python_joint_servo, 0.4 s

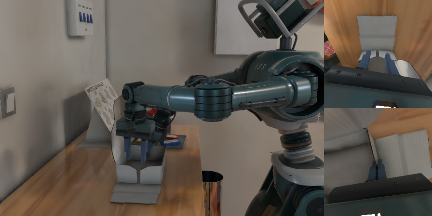R joints 73 34 -92 102 -128 75 -105, 509 -120 26, 38 -1 -92, -3 -100 0, 3. L joints 88 38 -92 88 -87 82 -55, 513 163 116, 0 -12 -99, 97 -25 3, 40. Torso joints 433. Base. Camera 387 1220 480, 4 -98 -19, -100 -5 1
right.servo_j([1.271, 0.600, -1.607, 1.775, -2.237, 1.302, -1.831])
right.gripper.move(0.003)
left.servo_j([1.540, 0.667, -1.606, 1.544, -1.519, 1.423, -0.952])
left.gripper.move(0.040)
torso.move(0.433)
base.move(0.000, 0.000, 0.000)

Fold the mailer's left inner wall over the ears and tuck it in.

right.servo_j([1.268, 0.613, -1.597, 1.781, -2.226, 1.285, -1.836])
right.gripper.move(0.000)
left.servo_j([1.398, 0.942, -1.461, 1.542, -1.343, 1.255, -1.801])
left.gripper.move(0.000)
